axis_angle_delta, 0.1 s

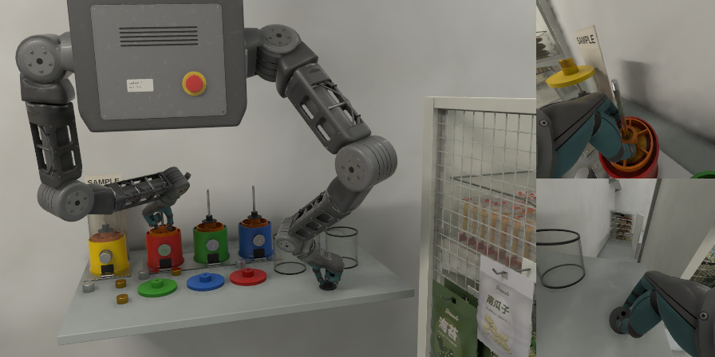R 200 -405 19, 41 -7 -91, -18 -98 0, 7, tips 15 30 124, 16 60 125, 7 44 63, -10 42 56. L 496 80 133, 38 -17 -91, -42 -91 -1, 17, tips 14 -25 124, 14 -70 125, 7 -45 63, -10 -43 56. Base. Camera -1067 -79 572, 97 -12 -19, -13 -99 -3

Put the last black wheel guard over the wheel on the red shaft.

right position: 0.0 0.0 1.4; gripper: 0.0; thumb: 0.2 1.9 -0.6; index: 0.4 -1.9 -0.7; middle: 0.0 0.0 0.0; ring: 0.0 0.0 0.1
left position: -0.1 0.0 -0.1; rotation: 0.22 0.97 -0.05 0.1; gripper: 0.2; thumb: 0.1 -1.0 -0.2; index: 0.2 1.0 -0.2; middle: 0.0 0.0 0.0; ring: 0.0 0.0 0.0
base: 0.0 0.0 0.0
